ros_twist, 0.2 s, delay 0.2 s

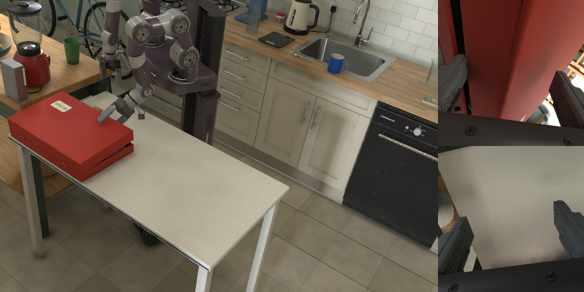R 298 -113 937, 0 0 -100, -43 90 0, 92. L 410 196 903, 76 2 -65, 62 30 73, 94. Base. Camera 905 1857 2048, -45 -68 -58, -87 47 12

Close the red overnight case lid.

right_twist: {linear: {x: 0.000, y: 0.000, z: 0.000}, angular: {x: 0.00, y: 0.00, z: 0.00}}
right_gripper: {position: 0.092}
left_twist: {linear: {x: 0.000, y: -0.003, z: -0.011}, angular: {x: 0.00, y: 0.00, z: 0.00}}
left_gripper: {position: 0.094}
cmd_vel: {linear: {x: 0.000, y: 0.000}, angular: {z: 0.00}}
